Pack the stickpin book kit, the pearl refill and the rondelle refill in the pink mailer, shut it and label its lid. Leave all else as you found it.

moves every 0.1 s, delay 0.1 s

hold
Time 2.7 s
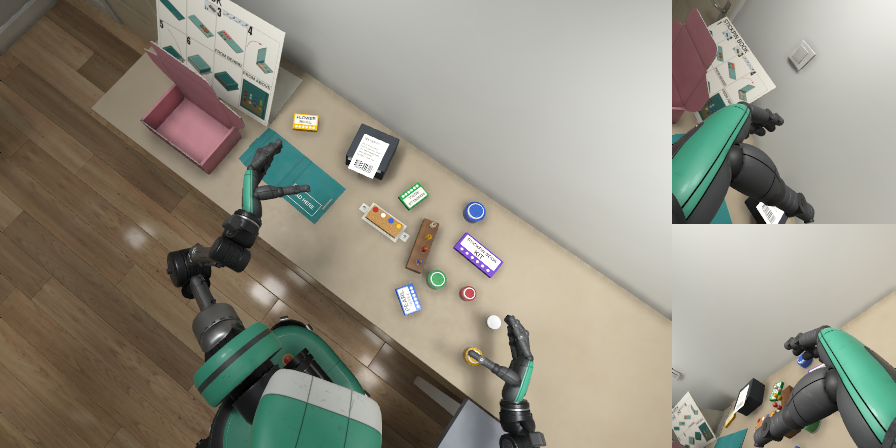C577 R586735240437505578578500563096t515488623i521606624m504606625r487607622l472604602e574765111 L476704328584517551552498415096t515512623i521394624m504394625r487393622l472396602e403768283

R500501500 L500501500
Re497498500 Le500500496
R500499500e496496500 L500500500e499499493
Re495494500 L499497499e499498493
hold
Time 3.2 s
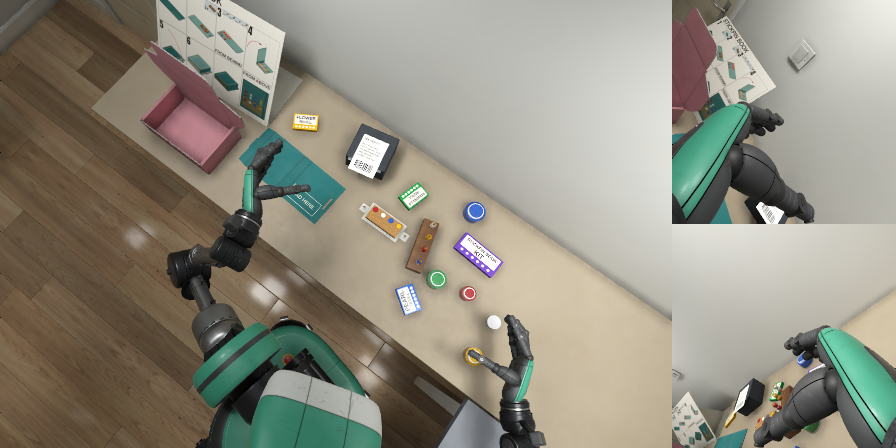C577 R586735240437505578578500563096t515488623i521606624m504606625r487607622l472604602e574765111 L476704328584516551552498415096t515512623i521394624m504394625r487393622l472396602e403768282

hold
L501501501
hold
hold
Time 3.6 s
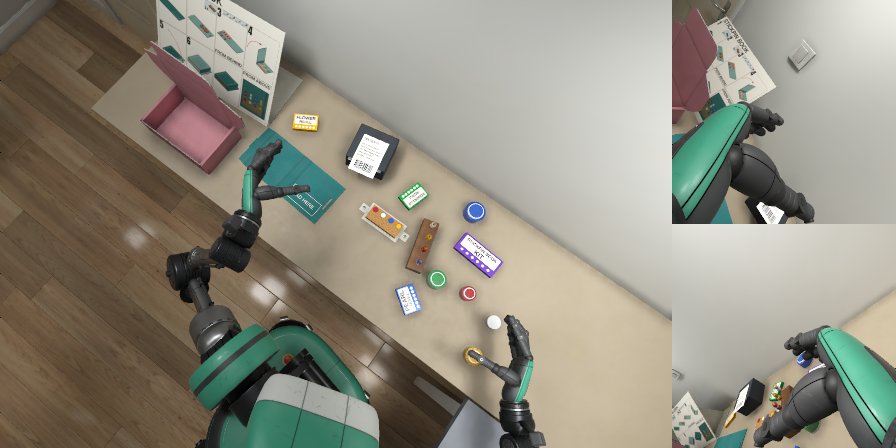C577 R586736240437505578578500563096t515488623i521606624m504606625r487607622l472604602e573764111 L476704328584517551552498415096t515512623i521394624m504394625r487393622l472396602e403768281

hold
R499496499 L499497499e504500501
R499489499e497495501 L499490499e510498502
R498480498501500499500e495489503 L498481498501500499500e516493501
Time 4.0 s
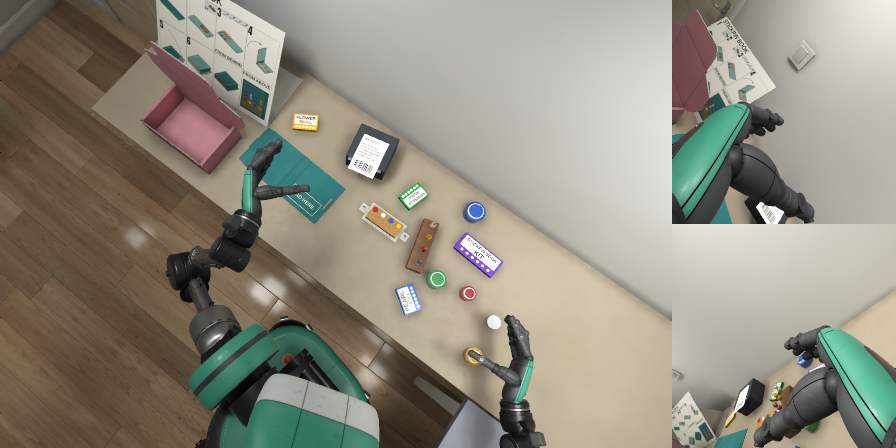C577 R586735240437505578578500563096t515488623i521606624m504606625r487607622l472604602e573764111 L476704328584517551552498415096t515512623i521394624m504394625r487393622l472396602e403768281

R498472498e494483504 L498473497e518486501
R499469498e495479504 L498470498e519481502
R500473500e495479504 L500473499e516481500
R500477501e495480504 L501476500e515483498
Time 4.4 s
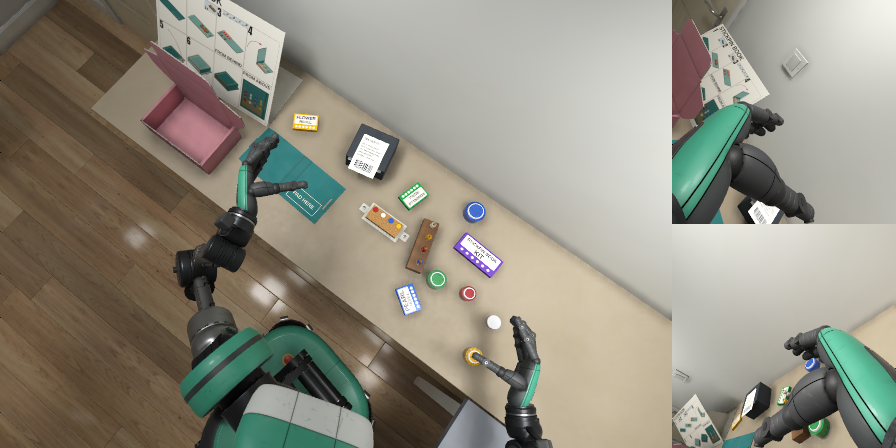C577 R585724239437505578578498563096t515488623i521606624m504606625r487607622l472604602e571758113 L475694327584515552552498415096t515512623i521394624m504394625r487393622l472396602e410763282

R500480501e494480503 L501479501e514485495
R501478500e494479502 L500478501e514484495
R501480500e494479502 L500479500e515485494
R500480500e495479502 L501479500e518485494
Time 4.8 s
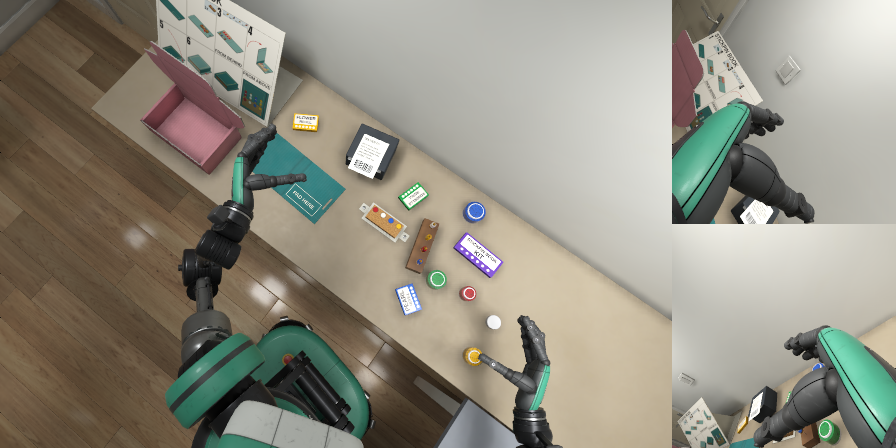C577 R585715239437505578578498563096t515488623i521606624m504606625r487607622l472604602e569749114 L475684327584515551552498415096t515512623i521394624m504394625r487393622l472396602e416756281

R501481501e495480502 L502481501e521486493
R501484501499500501500e494481503 L502483501499500501500e523489491
R501490501e493485502 L502489501e525494487
R501497501 L502496501e523500489
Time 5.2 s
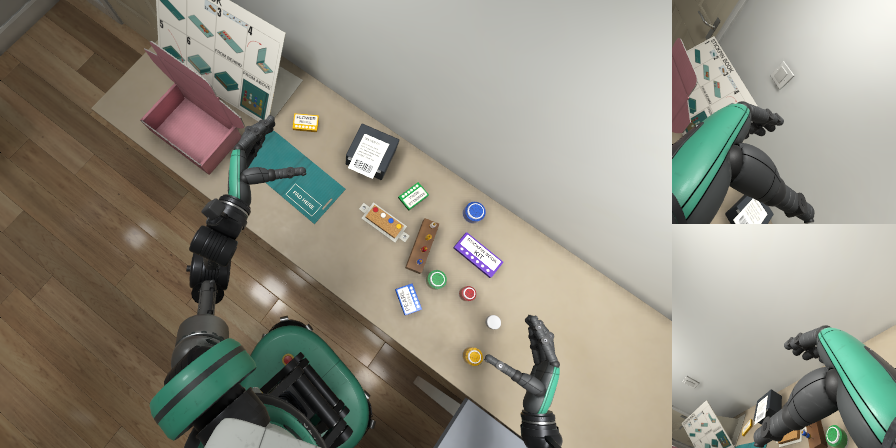C577 R585708240437505578578499563096t515488623i521606624m504606625r487607622l472604602e567741115 L475677327584516551552498415096t515512623i521394624m504394625r487393622l472396602e424751278

Le514504494
hold
R500497500
hold
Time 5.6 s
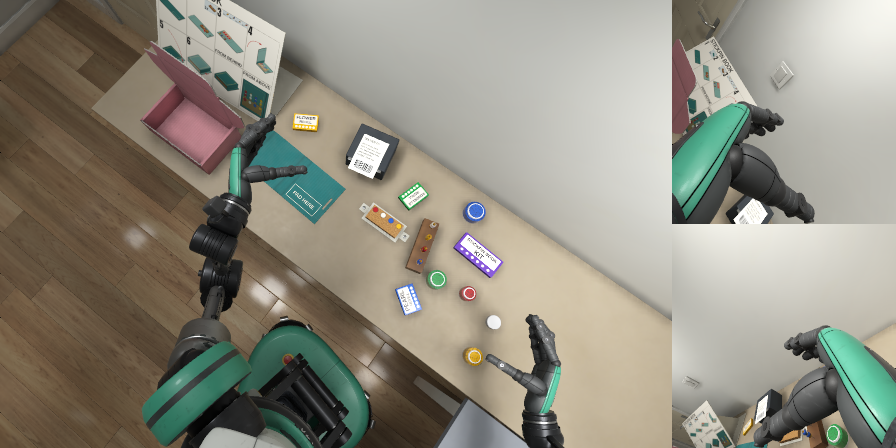C577 R586708240437505578578500563096t515488623i521606624m504606625r487607622l472604602e565740116 L476676328584517551552498415096t515512623i521394624m504394625r487393622l472396602e430751275

hold
Lm500502500
Li498500500m500519499r500511501l500502501
Li496500500m500544485r500542494l502524507
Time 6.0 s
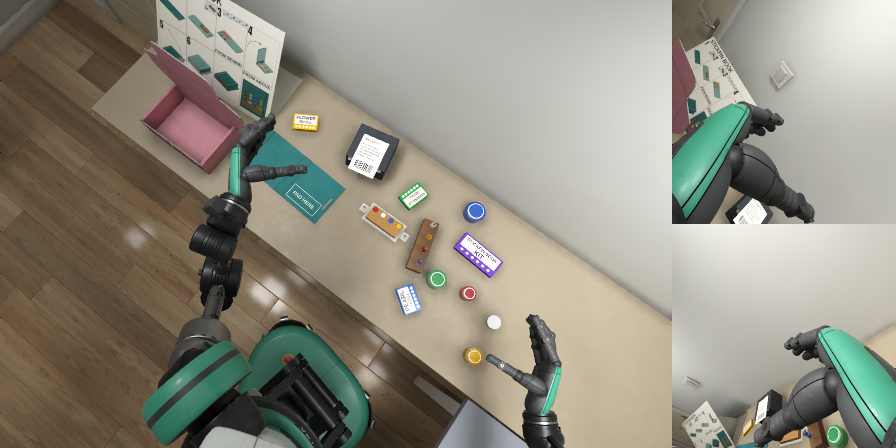C577 R585707240437505578578500563096t515488623i521606624m504606625r487607622l472604602e566739115 L476676328584517551552498415096t515512623i521394624m504394625r487393622l472396602e430751275

Li495500500m502555462r502563467l506554496
Lm502541456r503551448l507561468
Li498500500m502518469l505539455
Ll501511465
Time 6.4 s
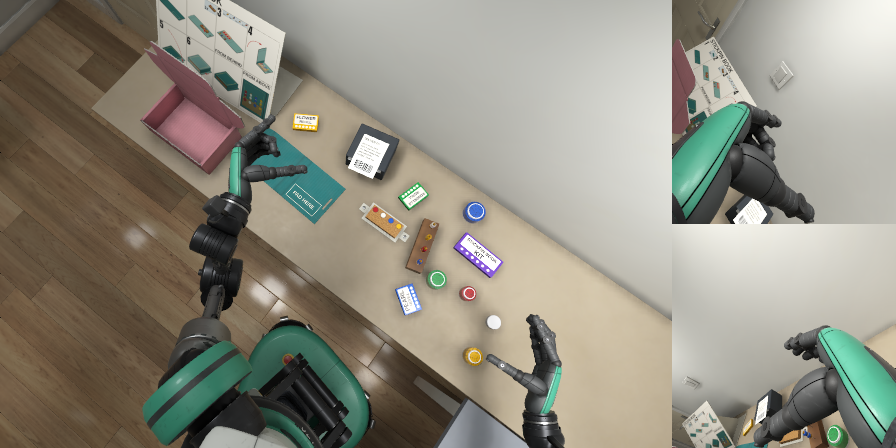C577 R586707240437505578578500563096t515488623i521606624m504606625r487607622l472604602e566739115 L476676328584517551552498415073t515512623i516395624m505452591r489457591l477450598e430751275

Lm500501494l500499484
Lm500500495r500499495l500499494
Rm500498500
Ri498500500m500481499r500489501l500498501
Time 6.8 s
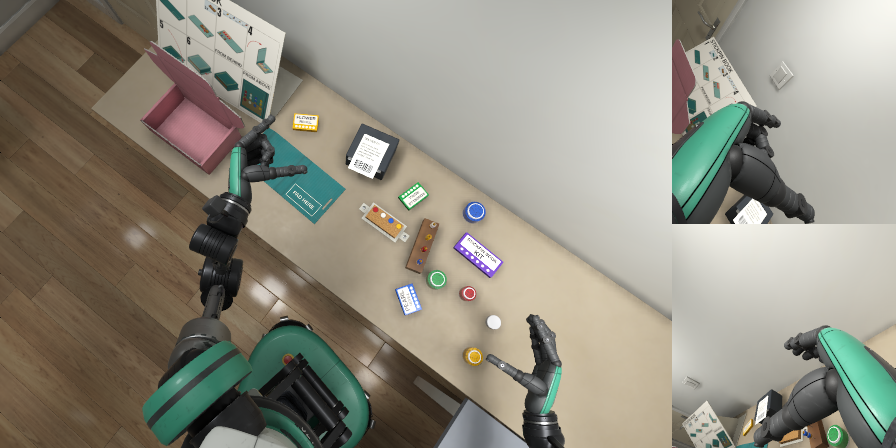C577 R586707240437505578578500563096t515488623i521606624m504606625r487607622l472604602e566739115 L476676328584516551552498415072t515512623i515395624m506457576r490460569l478461561e430751275

Ri496500500m500456485r500458494l502476507
Ri495500500m502445462r502437467l506446496
Rm502459456r503449447l507439468
Ri498500500m502482469r502477457l505461455
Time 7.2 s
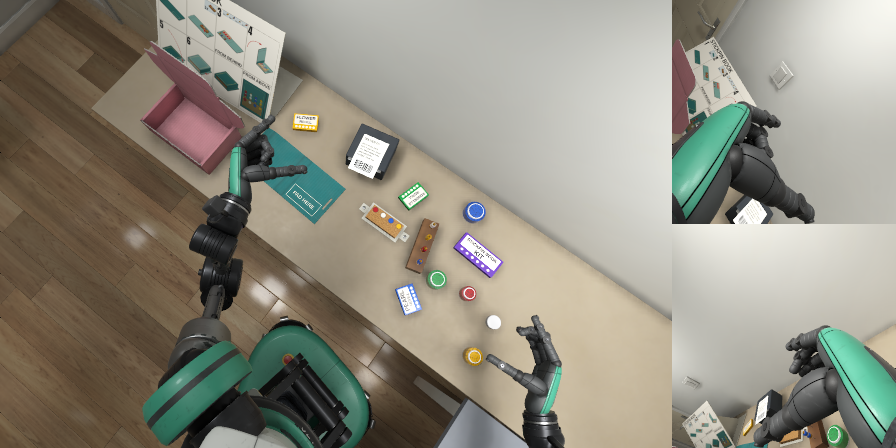C577 R586707240437505578578500563080t515488623i517606624m504561609r488563613l474577609e566739115 L476676328584516551552498415072t515512623i515394624m506457574r490460566l478461560e430751275

Rl501489465
Rm500499494r500500496l500501484
Rm500500495r500500498
Rr500501495l501500497 L507505498500503502500t500495501i500504501
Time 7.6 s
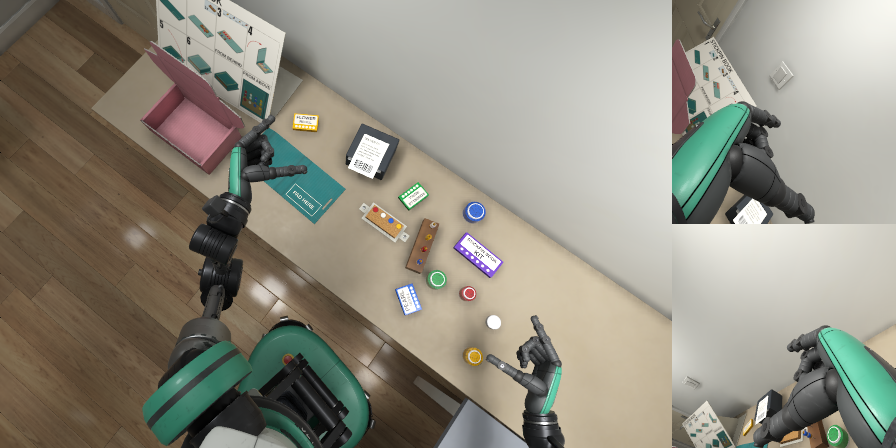C577 R586707240437505578578500563071t515488623i515605624m506543578r490540571l478539563e566739115 L476676328584516551552498415072t515512623i515394624m506457574r490460566l478461560e430751275

Rr500501496 L519514496501507505500
Rr500500498 L532524494501511509500t500495501i500505501
Rr500500499 L541531493502515512500t500496501i500505501l500500499
L546534492502517514500t500498500i500502500
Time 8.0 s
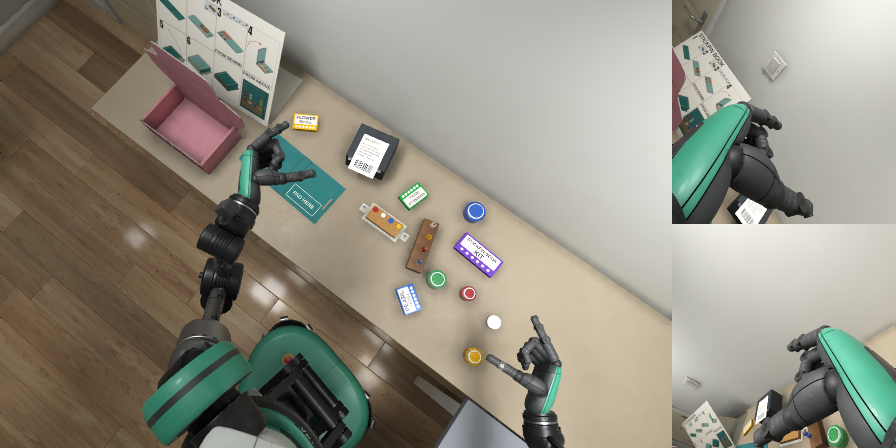C577 R585707240437505578578500563072t515488623i515605624m506543574r490540567l479539560e566739115 L483681326587522545545502411064t515507624i516399625m506457574r490460566l478461560e430753273

L547536491502517514500
L547536491501517514500
L548536491501517513500e495501499
L548535491502517513500
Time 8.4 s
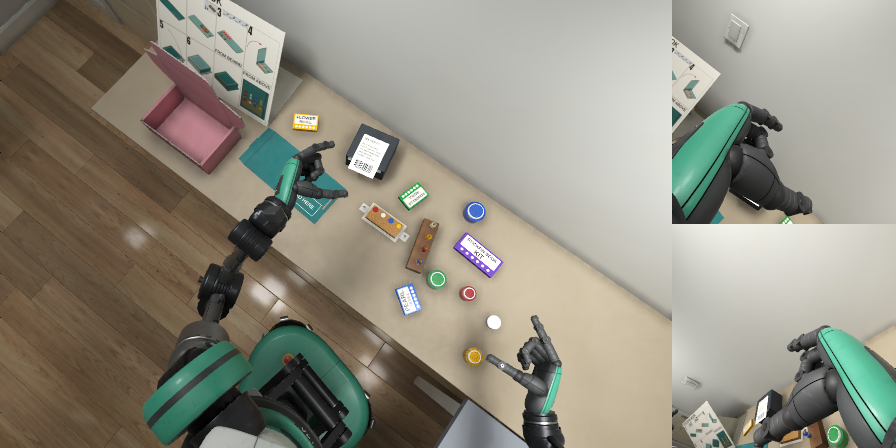C577 R586707240437505578578500563072t515488623i515605624m506543574r490540566l479539560e566739115 L501696322589538525522510403061t515505624i516401625m506457574r490460566l478461559e428757269

L549536491502517514500
L549535491502518514500
L549535491502518514500
L549535491502517514500
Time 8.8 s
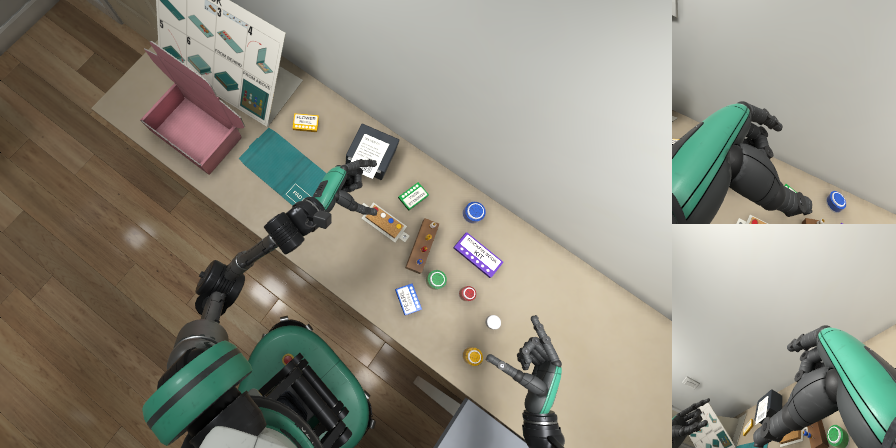C577 R585707240437505578578500563072t515488623i515605624m506543574r490540566l479539560e566739115 L521712318584554505497514401061t515505624i516401625m506457574r490460566l478461559e429755271

L549535491502517514500
L550535491502517513500
L550536490502517513500
L550536490502517513500
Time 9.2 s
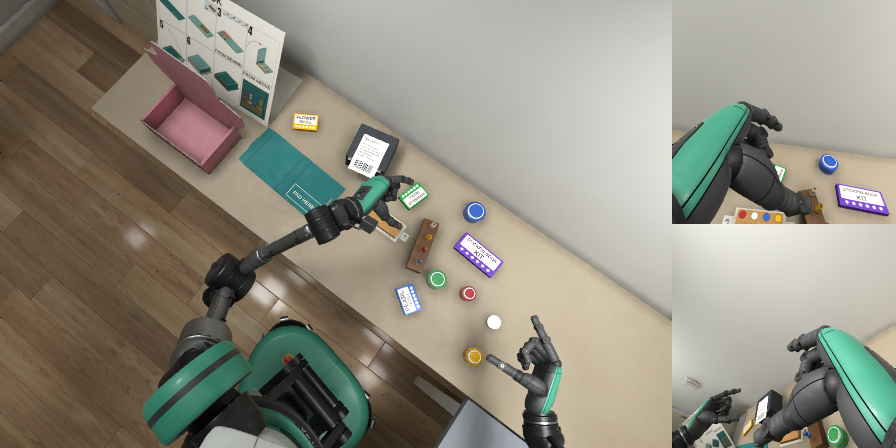C577 R586707240437505578578500563072t515488623i515605624m506543574r490540566l479539560e566739115 L540727313571569488471513405061t515505624i516401625m506457574r490460566l478461559e436752274

L550535490502516513500
L551535490502514512500
L551535489501512510500
L550536489501510509500
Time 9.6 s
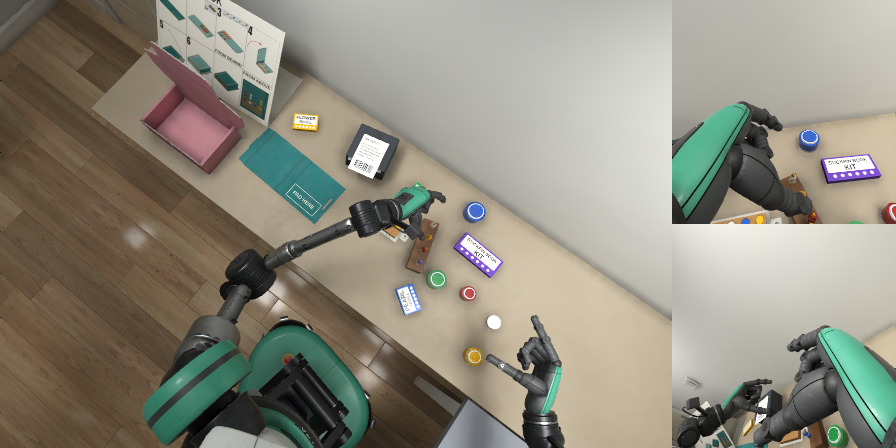C577 R586707240437505578578500563072t515488623i515605624m506543574r490540566l479539560e566739115 L559742309553581475449508415061t515505624i516401625m506457574r490460566l478461559e450747276

L549536490502509507500
L549536489502507506500
L549537489501506505500
L546537488501505504500
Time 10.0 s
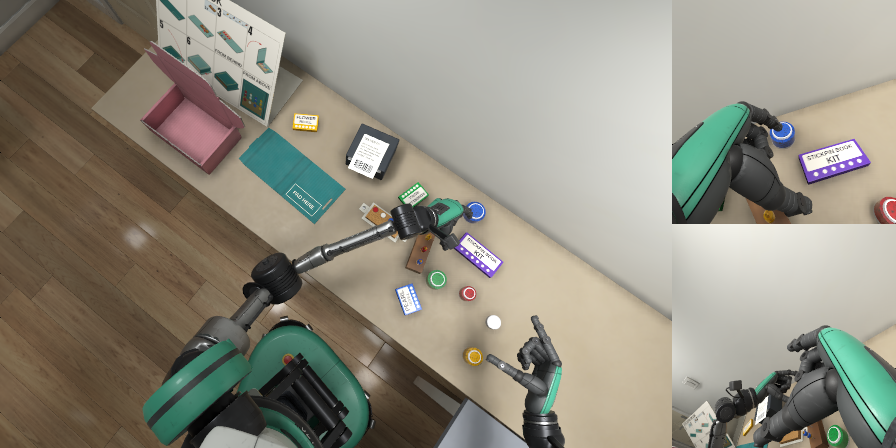C577 R586707240437505578578500563072t515488623i515605624m506543574r490540566l479539560e566739115 L578758304540586470437502422061t515505624i516401625m506457574r490460566l478461559e467742272

L540539488501503503500
L530535488501502501500
L519528490
L509517494
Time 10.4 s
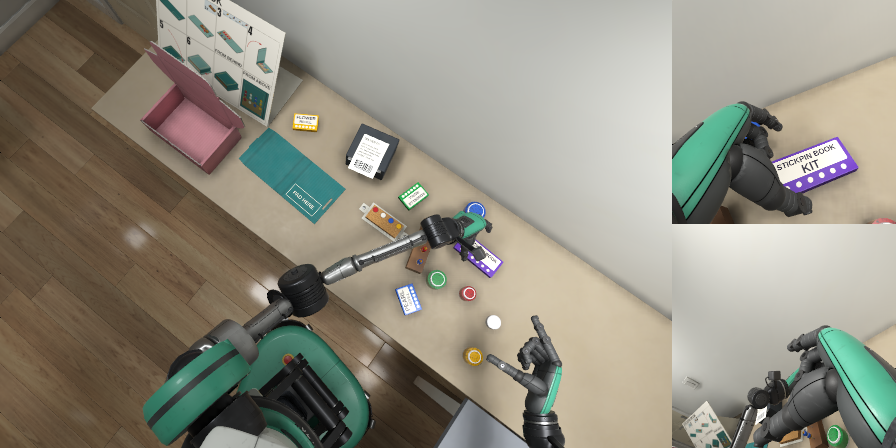C577 R586707240437505578578500563072t515488623i515605624m506543574r490540566l479539560e566739115 L594773299534588468432499426061t515505624i516401625m506457574r490460566l478461559e482735265

L503507498
hold
hold
hold
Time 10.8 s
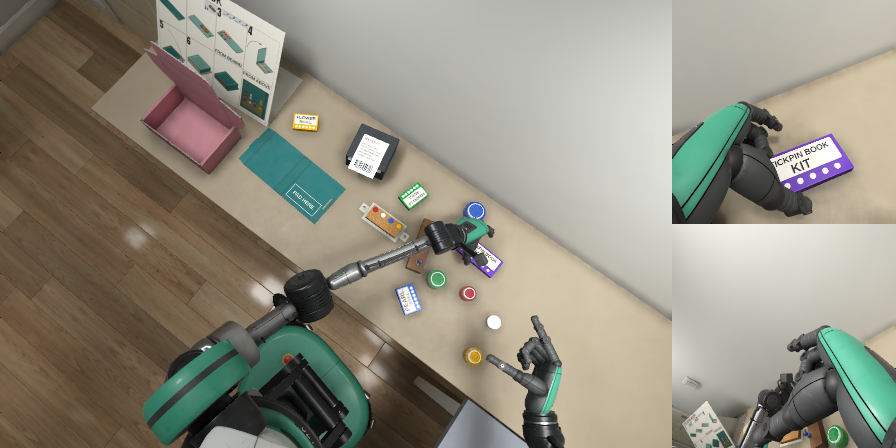C577 R586707240437505578578500563072t515488623i515605624m506543574r490540566l479539560e566739115 L596778298535588468432500426061t515505624i516401625m506457574r490460566l478461559e484734262

hold
L502508498500499500500t500495500i500505500
L504516496500498500500t500490500i500511500
L506522494500498500500t500487500i500514500
L507520494500498500500t499487500i499513500e509492494
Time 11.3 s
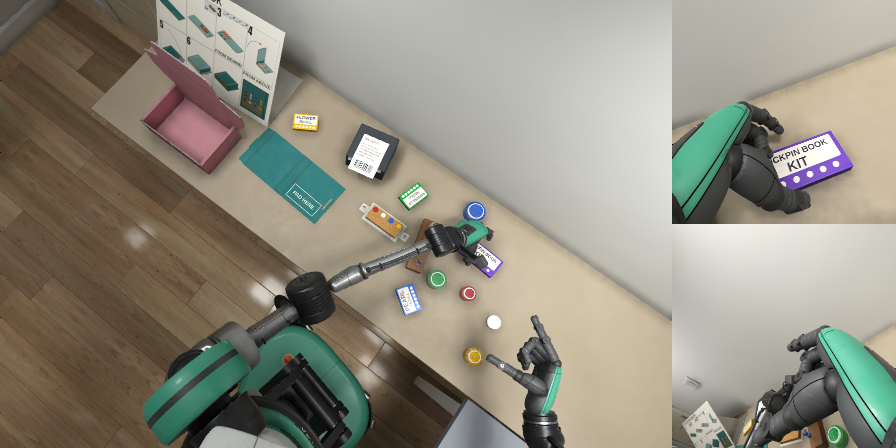C577 R586707240437505578578500563072t515488623i515605624m506543574r490540566l479539560e566739115 L597782297535588469434500425050t515498624i516409625m506457574r490460566l478461559e485734261

L506517495t499487500i499513500e511488494
L505513497t500490500i500506500e511488494
Lt501500500i500501500e507493495
L501508498t500495500i501505500m500500499r500500499
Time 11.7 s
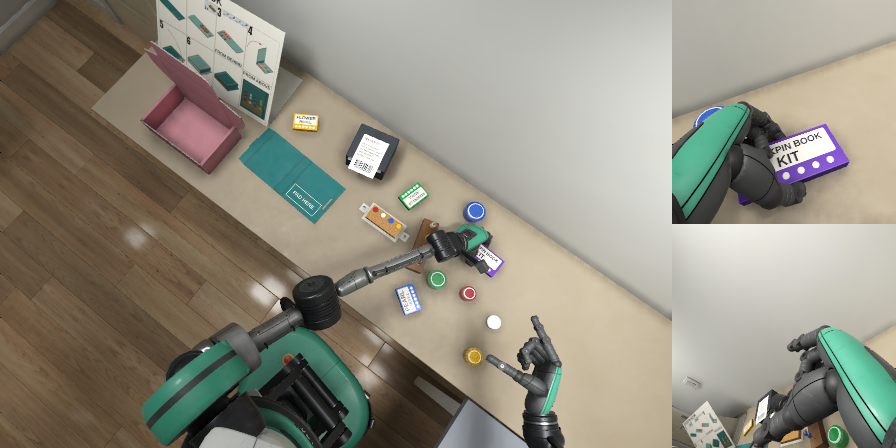C577 R585707240437505578578500563072t515488623i515605624m506543574r490540566l479539560e566739115 L599787296536588469435500424036t515489624i515420625m506457574r490460566l478461559e489730259

Lt499491499i501511499m500500497r500500497l501500497
Lt499488499i501514499
Lt499487499i501512499m500500497r500500497l501499497
Lt499485499i501513499m500500497r500500497l501499497
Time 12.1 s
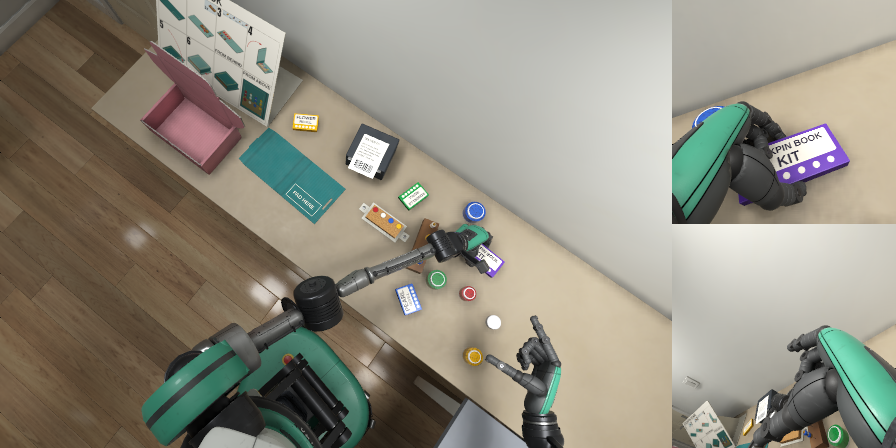C577 R585707240437505578578500563072t515488623i515605624m506543574r490540566l479539560e566739116 L599787296536588469435500424035t516489624i515421625m506457571r490460564l479461557e490729258

Lm500500497r500500497
Lm500500497r500500497l500500498
Lm500500497r500500497l500500498
Rt500505501i500495501 L500499499
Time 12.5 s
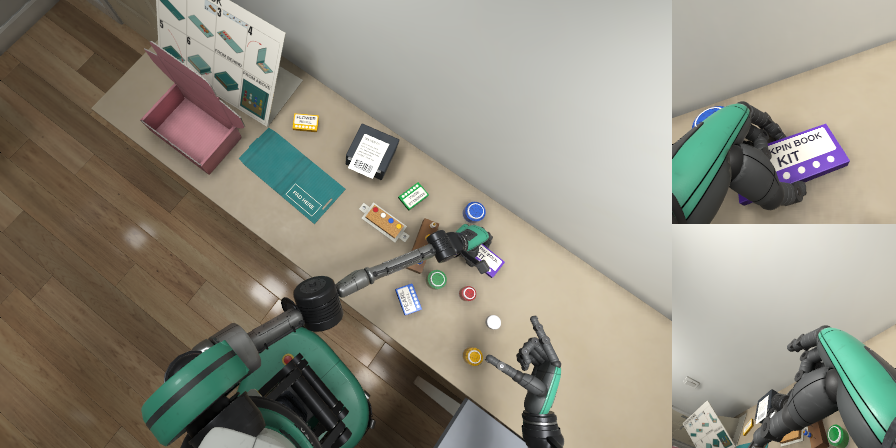C577 R585707240437505578578500563072t515488623i515605624m506543574r490540566l479539560e566739116 L599787295536588469435500424035t516489624i515421625m506457567r490460560l479460554e490729258

Rt500511501i500490501 L500486499i501513498m500500497r500499497l500499498e490505511
Rt500509502i500492502l500501499 L499467499
Rt500520502i500481502m500500498r500500498l500501498 L495450499
Rt500501500i500498500m500500501r501500500l500501500 L484448499m500499498r499499499l500499499
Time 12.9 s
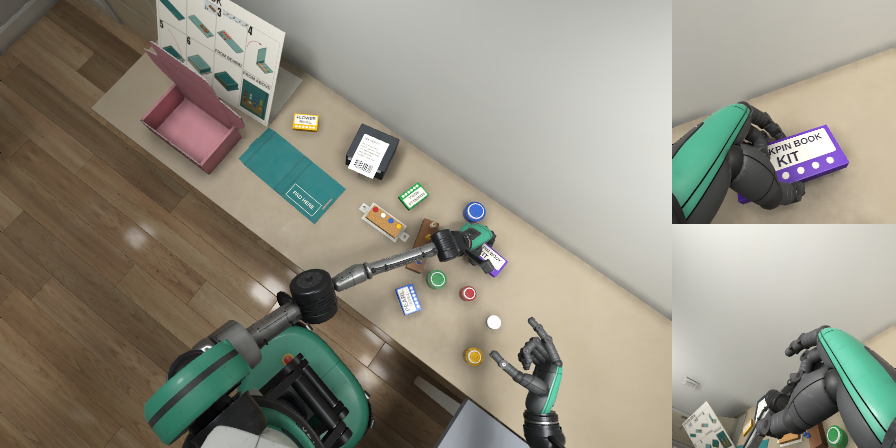C577 R586707240437505578578500563057t515498625i515596626m506543574r490540566l479539559e566739115 L600779295535588469435500424034t514488624i515421625m506456564r491459557l479459552e487731262

Rt500510500i500489500m500500499r500500499l500500499 L468457499
Rt500494499i500505499m500500501r500500501l500500501 L454468498500501500500
Rt500495499i500506499 L446475497t501486499r500498499
L443478497
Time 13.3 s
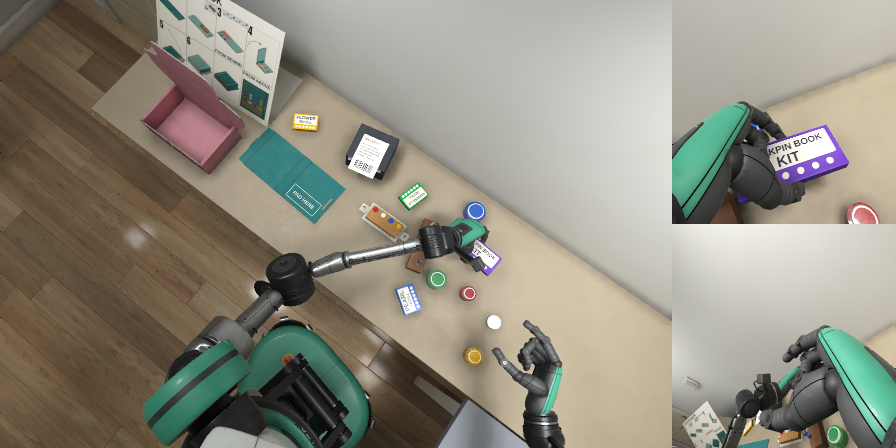C577 R586707240437505578578500563047t515504625i515589626m506543574r490540565l478539559e566739115 L586763294536588470435501424035t514488624i515421625m506455563r490458556l478458551e474736272

L440483497499502500500
L439488497499503501500
L438494497499503501500
L439498497500503501500
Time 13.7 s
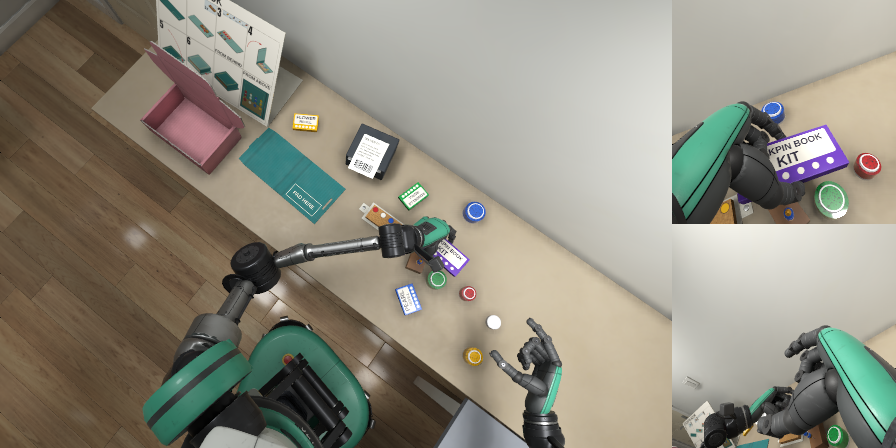C577 R586707240437505578578500563055t515499624i515595625m506543574r490540566l478540559e566739116 L563757293535588469433500426035t514488624i515421625m506455563r490457556l478458551e452742279

L438500497500503500500
L438501497499503500500
L438501497499503500500
L438501497
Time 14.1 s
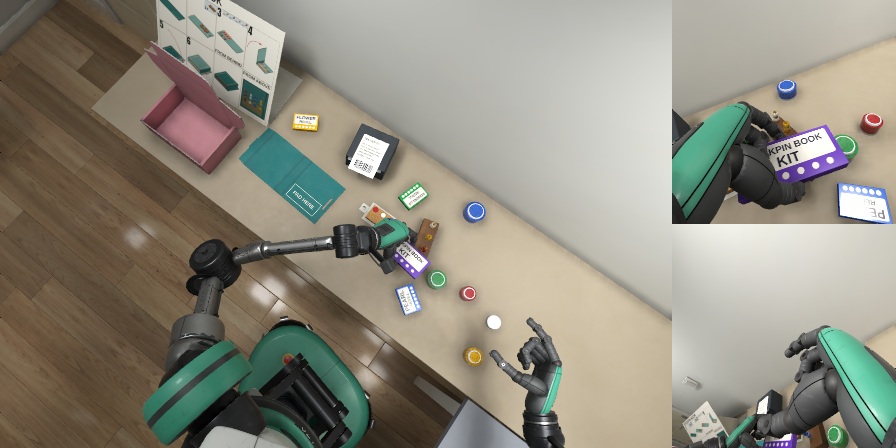C577 R586707240437505578578500563055t515499624i515595625m506543574r490540566l478540559e566739116 L538757291534588468431501428035t514488624i515421625m506455563r490457556l478458551e428744281

L437502498500503501500
L443502498
L457500499e449455495
L468500499499502500500e463457495
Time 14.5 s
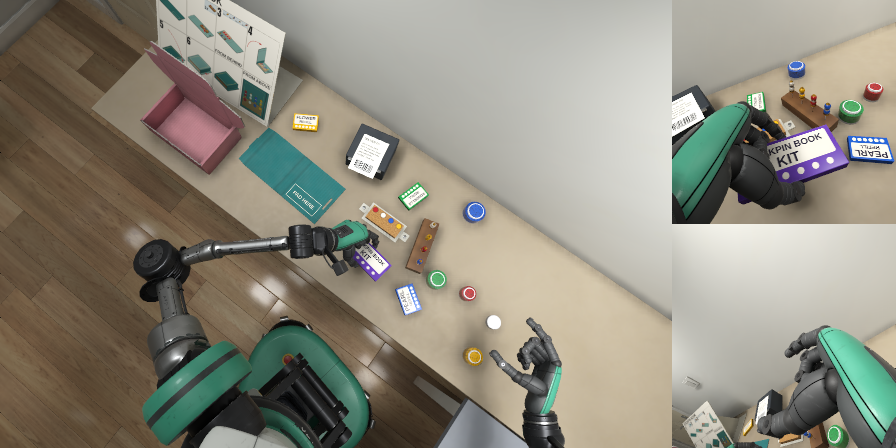C577 R585707240437505578578500563055t515499624i515595625m506543574r490540566l478540559e566739116 L515758289533588467429500430035t514488624i515421625m506455563r490457556l478458551e401733279

L473500499e472468492
L474500498t502486498e476495483
L465500497500502500500e476530465
L452501498e473546448
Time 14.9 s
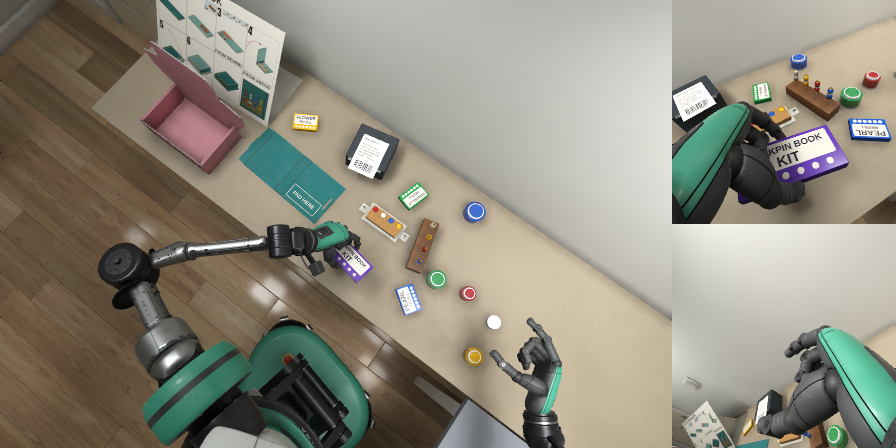C577 R586707240437505578578500563055t515499624i515595625m506543574r490540566l478540559e566739115 L505757288532588466427500431035t515488624i515421625m506455563r490457556l478458551e388722275

L451503499500501501500
L462501499500501501500
L480500499
hold
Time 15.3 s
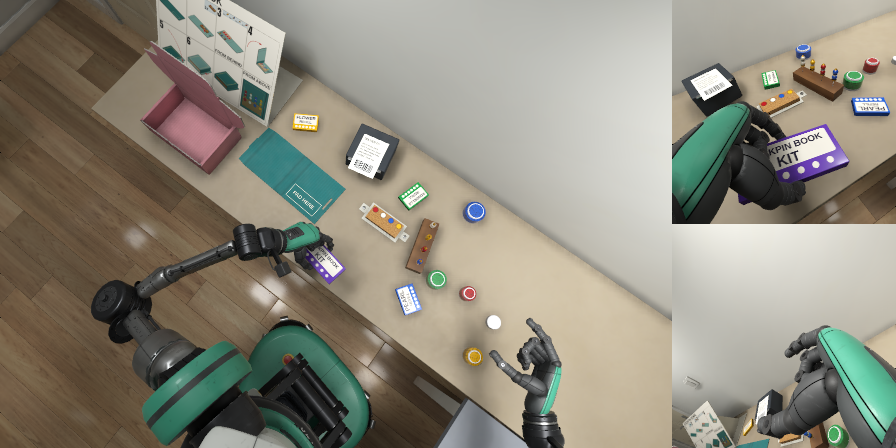C577 R585707240437505578578500563055t515499624i515595625m506543574r490540566l478540559e566739115 L488758288532588465426500433035t515488624i515421625m506455563r490457556l478458551e379736257

hold
hold
hold
B500501500
B501506501
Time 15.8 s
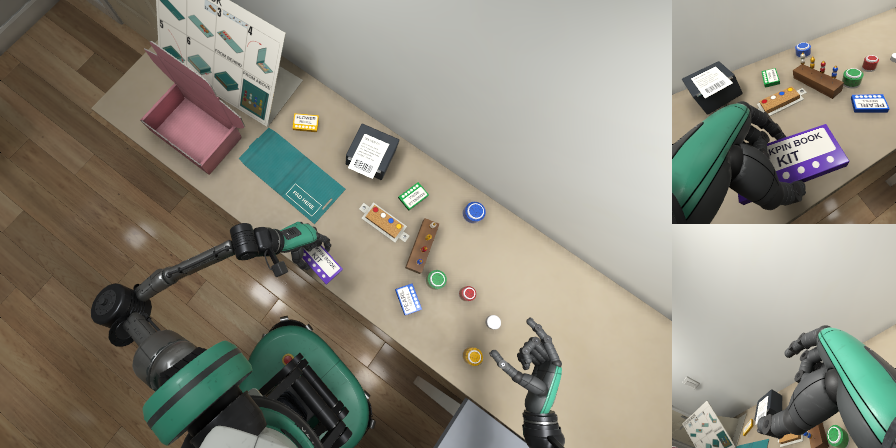C577 R586707240437505578578500563055t515499624i515595625m506543574r490540566l478540559e566739115 L487758288531588465426500433035t515488624i515421625m506455563r490457556l478458551e379737255

B502513503
B503522506
B503531508
B504539509
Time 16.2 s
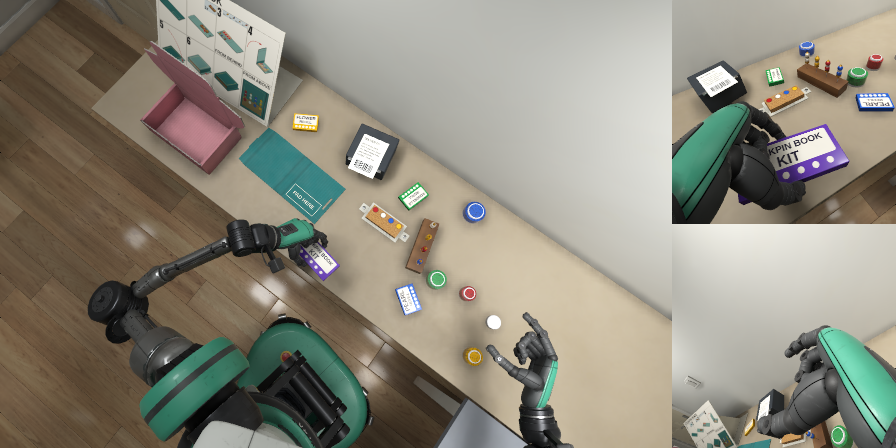C577 R583707244437505577577500563055t515499624i515595625m506543574r490540566l478540559e564739120 L484758291531588465426500432035t515488624i515421625m506455563r490457556l478458551e375737258

B505546510
B506552512
B507558514
B508562515
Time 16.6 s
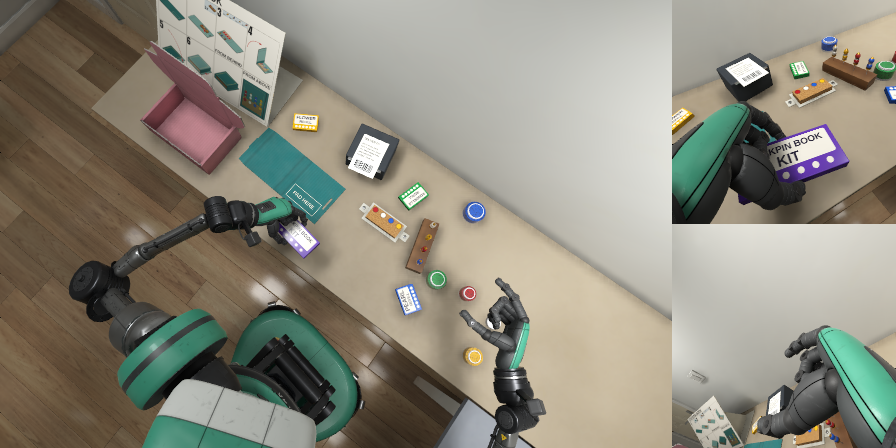C577 R570707262435505575576500566055t515499624i515595625m506543574r490540566l478540559e555739137 L470758306533588466428500430035t515488624i515421625m506455563r490457556l478458551e363737270

B508566516
B507569516
B507571517
B508572517
